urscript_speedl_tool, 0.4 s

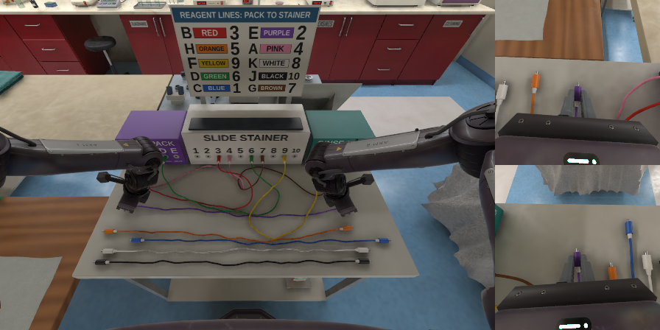R 337 634 346, 57 82 8, 14 0 -99, 12. L -408 637 355, -57 82 3, 5 0 100, 12. Base. Head 0 50. Camera 661, 0 77 64, 100 0 0

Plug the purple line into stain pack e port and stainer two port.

speedl(in_tool([-0.035, -0.154, -0.160, 0.39, -0.11, -0.37]), a=5) # right
rq_move(255) # right
speedl(in_tool([0.032, 0.084, -0.088, -0.42, -0.07, 0.45]), a=5) # left
rq_move(255) # left
set_base([0.000, 0.000, 0.000])
set_head([0.00, 0.00])
